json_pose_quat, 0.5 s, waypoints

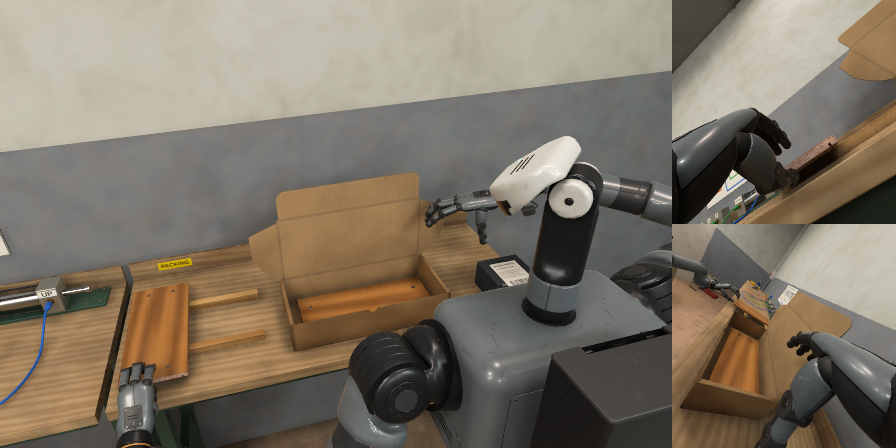R 562 -131 1056, 13 35 -93, 32 87 37, 96, tips 16 -29 114, 31 122 113, 6 123 115, -20 123 111. L 435 643 901, 93 1 -37, -37 0 -93, 31, tips 17 -23 124, 26 -71 125, 6 -71 124, -15 -72 121. Base. Camera -367 383 1688, 85 -19 -50, -24 -97 -5
{"right": {"position": [0.562, -0.131, 1.056], "rotation": [0.034, 0.171, 0.967, 0.187], "gripper": 0.096, "thumb": [0.016, -0.029, 0.114], "index": [0.031, 0.122, 0.113], "middle": [0.006, 0.123, 0.115], "ring": [-0.020, 0.123, 0.111]}, "left": {"position": [0.435, 0.643, 0.901], "rotation": [0.398, -0.586, 0.583, -0.396], "gripper": 0.031, "thumb": [0.017, -0.023, 0.124], "index": [0.026, -0.071, 0.125], "middle": [0.006, -0.071, 0.124], "ring": [-0.015, -0.072, 0.121]}, "base": [0.000, 0.000, 0.000]}

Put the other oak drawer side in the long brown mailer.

{"right": {"thumb": [0.017, -0.029, 0.114], "index": [0.031, 0.121, 0.113]}, "left": {"position": [0.471, 0.644, 0.894], "rotation": [0.398, -0.587, 0.584, -0.396], "gripper": 0.032, "index": [0.025, -0.071, 0.125]}}
